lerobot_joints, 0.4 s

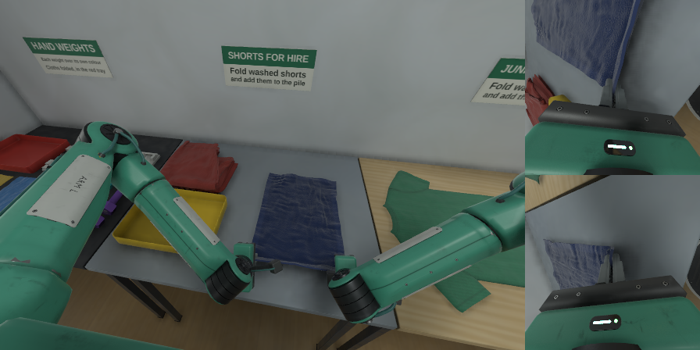R joints 88 29 -134 135 -153 88 29, 425 -175 833, 58 -17 -80, -82 -12 -57, 3. L joints 87 23 -133 132 -163 79 46, 428 84 828, 61 -12 -78, -79 -9 -61, 3. Torso joints 657. Base. Head 9 43. Camera 137 12 1453, 72 11 -69, 15 -99 0
{"right_j1.pos": 87.8, "right_j2.pos": 29.2, "right_j3.pos": -134.2, "right_j4.pos": 134.5, "right_j5.pos": -153.3, "right_j6.pos": 88.4, "right_j7.pos": 29.3, "right_grip.pos": 3, "left_j1.pos": 86.6, "left_j2.pos": 22.8, "left_j3.pos": -133.3, "left_j4.pos": 132.2, "left_j5.pos": -162.9, "left_j6.pos": 78.8, "left_j7.pos": 46.4, "left_grip.pos": 3, "t1.pos": 657.0, "forward.pos": 0.0, "left.pos": 0.0, "turn_left.pos": 0.0, "pan.pos": 8.5, "tilt.pos": 43.1}

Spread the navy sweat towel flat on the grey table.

{"right_j1.pos": 87.4, "right_j2.pos": 29.2, "right_j3.pos": -134.6, "right_j4.pos": 134.4, "right_j5.pos": -153.9, "right_j6.pos": 89.1, "right_j7.pos": 29.8, "right_grip.pos": 0, "left_j1.pos": 86.4, "left_j2.pos": 22.9, "left_j3.pos": -133.5, "left_j4.pos": 132.3, "left_j5.pos": -163.1, "left_j6.pos": 79.3, "left_j7.pos": 46.6, "left_grip.pos": 0, "t1.pos": 657.1, "forward.pos": 0.1, "left.pos": 0.1, "turn_left.pos": 0.0, "pan.pos": 8.5, "tilt.pos": 43.2}
